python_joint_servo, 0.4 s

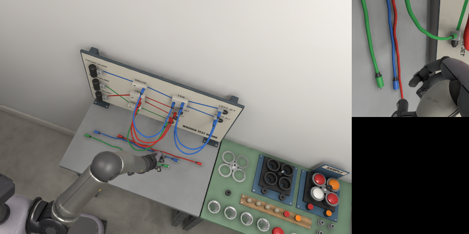R joints 144 28 -33 115 0 19 -57, 399 -478 87, -14 -56 -82, 98 3 -18, 13, tips 15 21 91, 15 57 91, 5 37 63, -8 34 56. Torso joints 845. Base. Camera -23 -455 1443, 45 -3 -89, 15 -98 11
arm.servo_j([2.519, 0.488, -0.574, 2.001, -0.007, 0.333, -1.003])
arm.gripper.move(0.013)
arm.move_thumb(0.015, 0.021, 0.091)
arm.move_index(0.015, 0.057, 0.091)
arm.move_middle(0.005, 0.037, 0.063)
arm.move_ring(-0.008, 0.034, 0.056)
torso.move(0.845)
base.move(0.000, 0.000, 0.000)

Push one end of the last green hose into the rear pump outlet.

arm.servo_j([2.369, 0.640, -0.442, 1.919, 0.033, 0.563, -0.945])
